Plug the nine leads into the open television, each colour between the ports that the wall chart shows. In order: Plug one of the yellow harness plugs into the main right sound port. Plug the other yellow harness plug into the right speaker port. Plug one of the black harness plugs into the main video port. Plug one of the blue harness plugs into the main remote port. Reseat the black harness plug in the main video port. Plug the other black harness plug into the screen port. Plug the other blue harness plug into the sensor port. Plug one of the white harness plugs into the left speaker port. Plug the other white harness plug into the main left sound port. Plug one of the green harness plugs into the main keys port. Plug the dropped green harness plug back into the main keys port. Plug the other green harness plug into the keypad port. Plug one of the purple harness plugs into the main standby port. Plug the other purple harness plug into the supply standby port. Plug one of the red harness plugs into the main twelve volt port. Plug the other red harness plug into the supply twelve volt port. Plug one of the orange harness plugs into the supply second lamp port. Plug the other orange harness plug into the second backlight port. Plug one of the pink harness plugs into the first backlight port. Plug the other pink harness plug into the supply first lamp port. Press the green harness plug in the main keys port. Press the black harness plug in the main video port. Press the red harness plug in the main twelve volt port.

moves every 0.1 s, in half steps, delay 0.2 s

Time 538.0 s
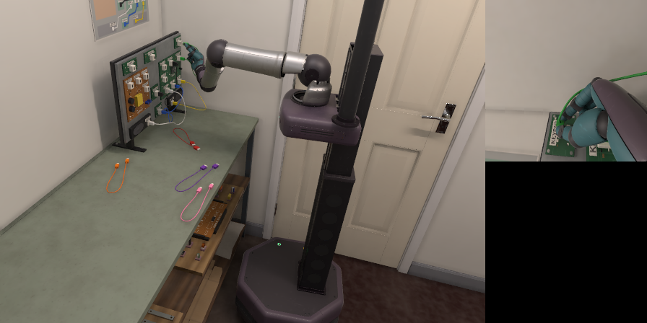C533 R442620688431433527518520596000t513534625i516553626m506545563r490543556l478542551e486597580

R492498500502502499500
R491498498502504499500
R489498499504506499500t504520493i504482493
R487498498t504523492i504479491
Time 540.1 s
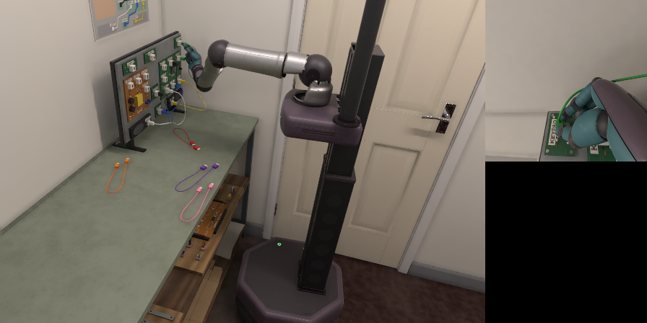C533 R439621689433432530520523595000t514534625i517552626m506545563r490543556l478542551e486598580

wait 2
R489496499501498502500t505537483i506467481
R497496497500498500500t506538482i507466480
R495496497498498501500
R493496496495500504500t506538482
R488496495491500505500
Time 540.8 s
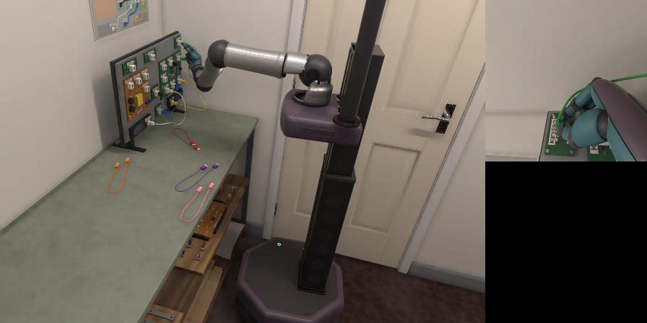C533 R440621688432433529519523596000t513534625i517552626m506545563r490543556l478542551e486597580

R486496494489502505500
R484496496497502503500
R483498499504502501500
R484498501510500499500
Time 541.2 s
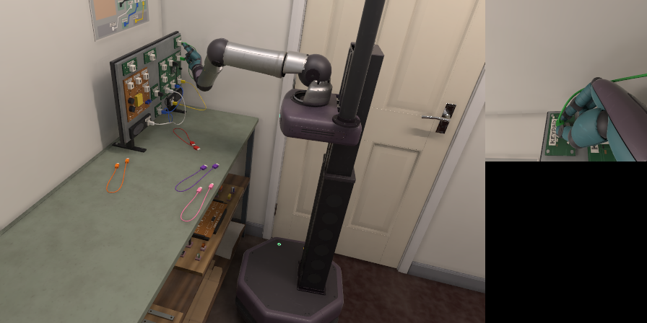C533 R440621688433433533520527594000t513534625i517551626m506545563r490543556l478542551e486595579

R482498501512498498500
R482496501504498501500
R481496499499500502500
R480496497495500504500
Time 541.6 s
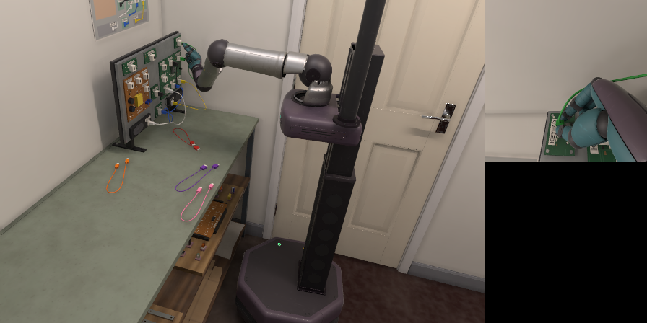C533 R439621689432433530520522595000t514534625i517551626m506545563r490543556l478542551e486598580

hold
hold
hold
R485496498
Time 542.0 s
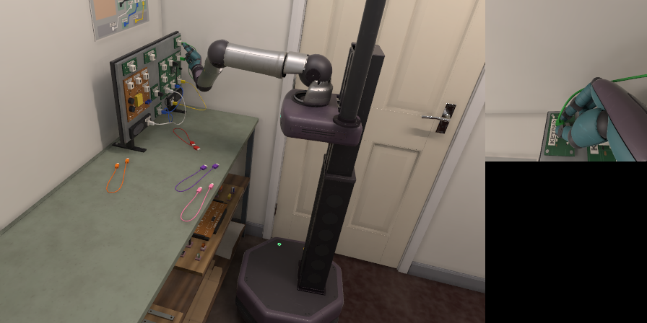C533 R439621689433433531520524595000t514534625i517551626m506545563r490543556l478542551e486597580

R489498499
R496498499
R501498498e502492506
R509498495e501490502
R519498494
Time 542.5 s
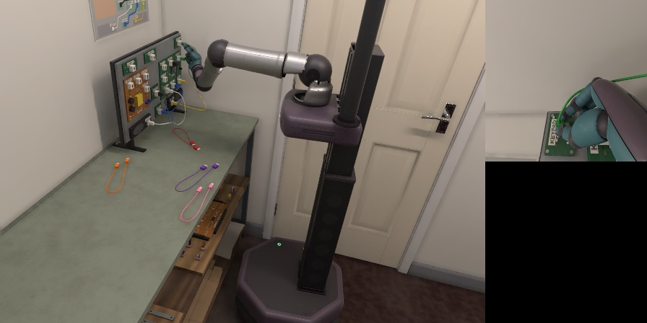C533 R440621688433433531520524595000t513534625i517551626m506545563r490543556l478542551e486597580

R519496494
hold
R510498497t506531487i505472486l500500499
Rt507523492i504480491m500501499l500501499
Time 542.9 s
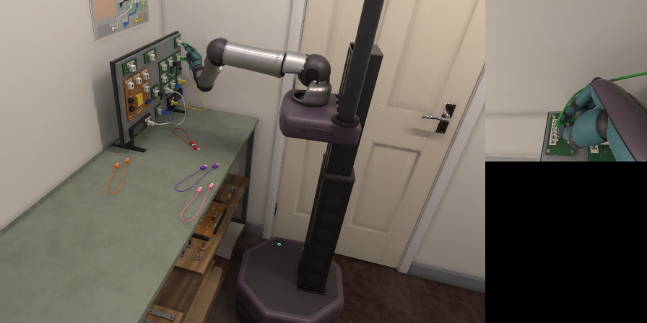C533 R441621688433432531519524595000t511534625i517551626m506545563r490543556l478542551e486595579

Rt508520494i503483493
hold
Rt508517495i503486494l501500500
Rt507515496i502488495m500499500
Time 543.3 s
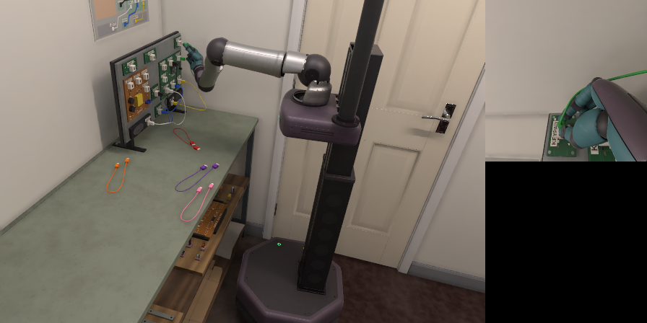C533 R442620688433432531520524595000t508534625i517551626m506546562r490543555l478542550e486595579

Rt507513497i502489496
Rt506512497i500490496m500499501l500499501
Rt506511498i501490497r500500501
Ri501491497m500500502r500499502
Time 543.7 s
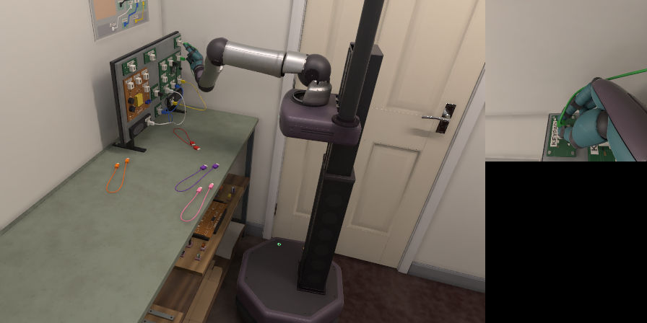C533 R442620688433432531520524595000t510534625i517553626m506545562r490543555l478542550e486595579

Rt504510497i501491497m500500502l501499502
Rm500500503r500499502
Rt503510497
Ri501491497r500500501l500500501
